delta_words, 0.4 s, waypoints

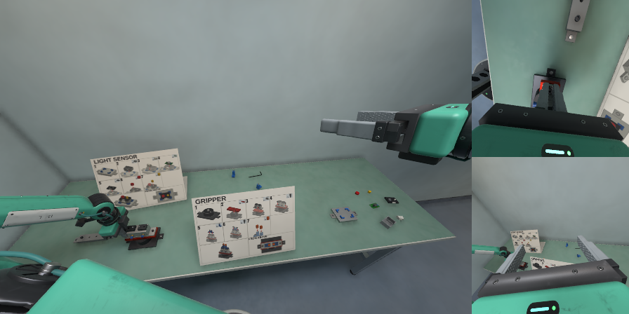R 201 129 256, -51 32 80, 86 11 51, 110. L -487 700 320, 0 100 0, -11 0 99, 9. Base. Head 15 40. Camera 1636, 0 64 77, 100 0 0

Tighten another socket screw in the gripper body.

R right 0 tipaway 0 L right 1 away 3 cw 25 close 9 B500500500
